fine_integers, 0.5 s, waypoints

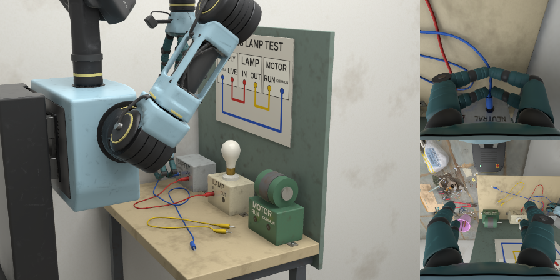R 285 16 477, 0 0 -100, 0 100 0, 112, tips 19 -66 131, 19 66 131, -19 66 131, -19 -66 131. L 468 530 29, 0 0 -100, 1 100 0, 0, tips 19 4 111, 19 -7 111, -19 -9 110, -19 9 111. Base. Camera -307 -1123 635, 49 84 -25, 86 -50 0
28505,1551,47678,1,-31394,36,11170,1856,-6584,13116,1857,6568,13122,-1857,6568,13122,-1857,-6568,13122,46763,52975,2929,-213,-31398,2,0,1855,432,11135,1857,-714,11148,-1857,-925,10959,-1857,881,11059,0,0,0

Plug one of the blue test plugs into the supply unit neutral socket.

28516,1537,47676,1,-31397,36,11170,1856,-6583,13116,1857,6567,13122,-1857,6567,13122,-1857,-6567,13123,47243,52877,3253,-220,-31393,-6,0,1855,16,10752,1857,-26,10628,-1857,-333,10644,-1857,209,10631,3,-1,-5
